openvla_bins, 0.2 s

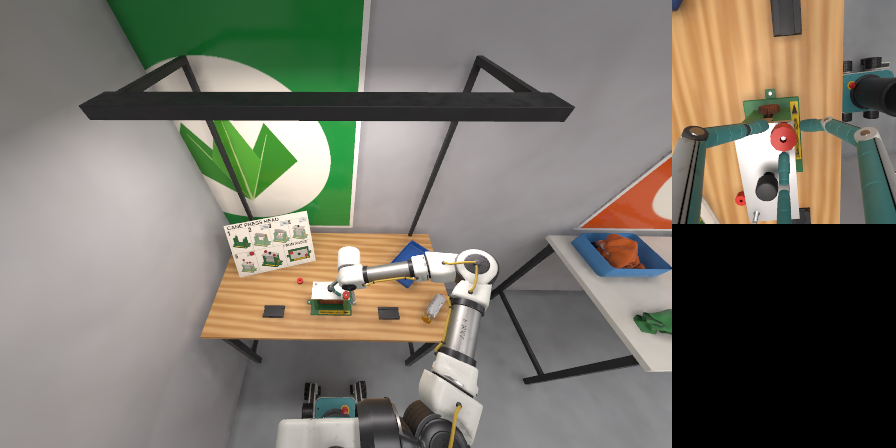R 46 314 990, 0 65 76, -58 62 -53, 45, tips 0 -29 199, 25 14 199, -25 14 199. Base. Camera 1114, 0 -66 -76

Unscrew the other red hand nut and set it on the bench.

128 128 128 128 187 196 66 128 128 128 128 128 128 128 128 128 128 128 128
